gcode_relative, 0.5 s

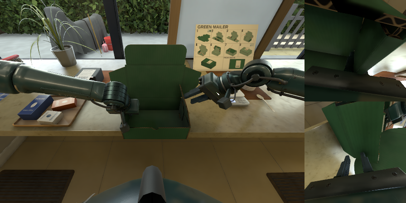R 472 -150 1032, 35 60 -72, 1 77 64, 31. L 476 106 943, 48 1 -88, 1 100 2, 9. Base. Head 0 42. Camera 111 0 1338, 75 0 -67, 0 -100 0

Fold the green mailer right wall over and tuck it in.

T1 G91 G1 X-1.0 Y25.5 Z-23.8 A-16.0 B-7.7 C-3.0 S58.9
T2 G91 G1 X0.0 Y0.0 Z0.0 A0.0 B0.0 C0.0 S0.0
